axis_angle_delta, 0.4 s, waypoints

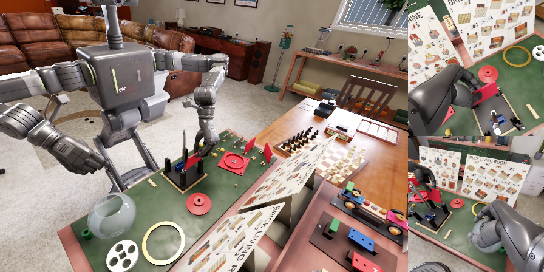R 412 -293 240, -4 55 -84, 100 8 1, 14, tips 15 26 124, 15 68 126, 6 43 74, -10 41 66, -21 39 59. L 541 1 182, -21 -33 -92, -98 8 20, 0, tips 15 -38 124, 23 -54 125, 6 -52 125, -10 -43 56, -22 -41 51. Base. Camera 918 -409 680, -53 61 -59, 72 69 7

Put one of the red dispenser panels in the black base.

right position: 0.0 0.0 0.0; gripper: 1.5; thumb: 0.0 0.0 0.0; index: 0.0 0.0 0.0; middle: 0.0 0.0 0.0; ring: 0.0 0.0 0.0; little: 0.0 0.1 -0.1
left position: 0.0 -0.2 -0.6; rotation: 0.98 -0.08 -0.21 2.3; thumb: -0.1 -1.6 -0.6; index: -0.1 0.7 -0.3; middle: -0.1 0.8 -0.4; ring: 0.0 0.0 0.0; little: 0.0 0.0 0.0
base: 0.0 0.0 0.0
